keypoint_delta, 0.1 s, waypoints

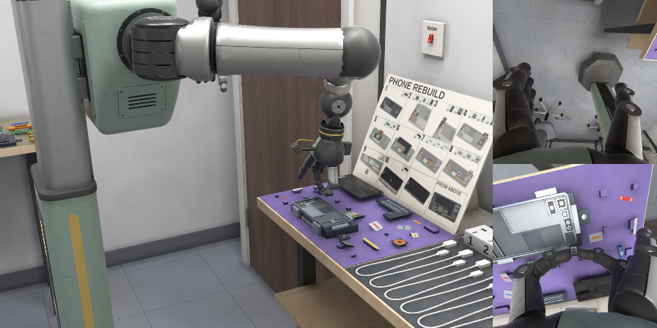R 163 590 1409, -14 99 4, -28 -8 96, 7, tips 0 -14 129, 23 93 137, 0 11 131, -23 92 137. L -112 377 1775, 0 100 0, 40 0 -92, 126, tips 0 76 145, 23 -74 147, 0 -74 147, -23 -74 147. Base. Camera 632, -2 34 94, 100 4 0

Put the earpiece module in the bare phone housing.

R505504501473495496474496482t500503498i500500500m500497498r500500500 L500500500 B500500500
